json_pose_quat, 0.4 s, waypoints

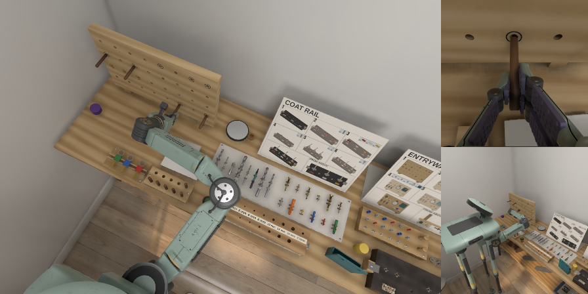R 813 263 104, 70 0 -71, 1 -100 0, 10. Base. Camera 358 -109 1100, 39 12 -92, 43 -90 7
{"arm": {"position": [0.813, 0.263, 0.104], "rotation": [0.000, 0.924, 0.003, 0.381], "gripper": 0.010}, "base": [0.000, 0.000, 0.000]}

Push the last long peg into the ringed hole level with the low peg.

{"arm": {"position": [0.836, 0.264, 0.104], "gripper": 0.000}}
